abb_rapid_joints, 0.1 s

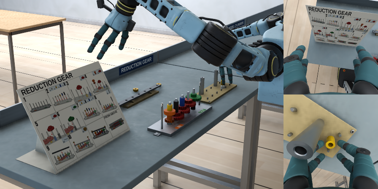R joints 95 58 -119 61 100 -78 61, 492 -504 36, -15 -8 -99, 50 -87 0, 29, tips 18 -23 131, 19 23 131, -19 23 131, -19 -23 131. L joints -7 112 33 90 -76 87 -71, 487 464 402, 47 6 -88, 13 -99 0, 112, tips 19 66 131, 19 -66 131, -19 -66 131, -19 66 131. Torso joints 705. Base. Camera -375 1531 733, 53 -78 -34, -83 -56 0
T_ROB_R: MoveAbsJ [94.9,58.3,-119.4,61.1,100.2,-77.8,60.9], vmax, fine, tool0;
T_ROB_R: g_MoveTo 29.2;
T_ROB_R: Set_thumb [18.1,-22.5,131.1];
T_ROB_R: Set_index [18.6,22.9,131.1];
T_ROB_R: Set_middle [-18.6,22.6,131.3];
T_ROB_R: Set_ring [-18.6,-22.6,131.1];
T_ROB_L: MoveAbsJ [-7.3,111.7,33.3,89.8,-75.9,86.9,-71.4], vmax, fine, tool0;
T_ROB_L: g_MoveTo 111.7;
T_ROB_L: Set_thumb [18.6,66.1,131.0];
T_ROB_L: Set_index [18.6,-66.1,131.0];
T_ROB_L: Set_middle [-18.6,-66.1,131.0];
T_ROB_L: Set_ring [-18.6,66.1,131.0];
Set_torso [705.4];
Set_base [0.0,0.0,0.0];

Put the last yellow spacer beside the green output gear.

T_ROB_R: MoveAbsJ [94.7,58.1,-119.3,60.9,100.3,-77.6,61.0], vmax, fine, tool0;
T_ROB_R: g_MoveTo 21.8;
T_ROB_R: Set_thumb [18.1,-16.6,131.1];
T_ROB_R: Set_index [18.6,16.9,131.1];
T_ROB_R: Set_middle [-18.6,17.7,131.3];
T_ROB_R: Set_ring [-18.6,-16.6,131.1];
Set_base [0.1,0.0,0.0];
